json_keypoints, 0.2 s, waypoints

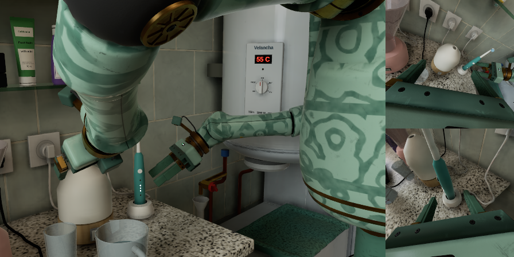R 523 107 101, 40 71 -58, 87 -50 0, 65. L 415 356 218, 82 -30 -49, -18 -95 27, 110. Camera -164 693 398, 68 -71 -19, -72 -69 0
{"right": {"points": [474.2, 22.2, 169.8, 485.8, 128.3, 100.5, 559.8, 86.2, 100.6]}, "left": {"points": [316.3, 391.8, 277.0, 402.8, 294.8, 235.3, 426.4, 417.8, 200.6]}}

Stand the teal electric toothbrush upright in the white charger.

{"right": {"points": [499.5, -35.0, 184.2, 475.4, 80.3, 115.4, 596.0, 31.9, 114.7]}, "left": {"points": [316.6, 391.5, 277.0, 403.2, 294.6, 235.2, 426.7, 417.7, 200.6]}}
